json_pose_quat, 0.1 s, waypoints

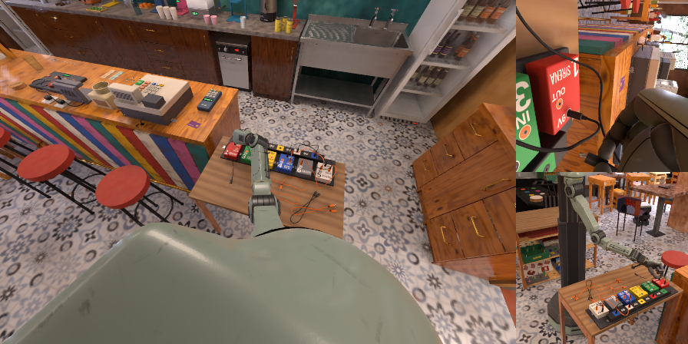R 638 568 135, 75 36 -56, -46 89 -5, 0, tips 22 42 128, 25 66 131, 8 54 76, -13 52 67. Base. Head 38 57. Camera 86 43 892, 44 34 -83, 61 -79 0
{"arm": {"position": [0.638, 0.568, 0.135], "rotation": [0.459, -0.220, 0.856, 0.089], "gripper": 0.000, "thumb": [0.022, 0.042, 0.128], "index": [0.025, 0.066, 0.131], "middle": [0.008, 0.054, 0.076], "ring": [-0.013, 0.052, 0.067]}, "base": [0.000, 0.000, 0.000], "head": [0.655, 0.988]}

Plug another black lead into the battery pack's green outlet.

{"arm": {"position": [0.678, 0.586, 0.135], "rotation": [0.538, -0.173, 0.821, 0.085], "thumb": [0.023, 0.049, 0.126], "index": [0.026, 0.060, 0.127], "middle": [0.008, 0.054, 0.077], "ring": [-0.013, 0.052, 0.068]}, "head": [0.653, 0.988]}
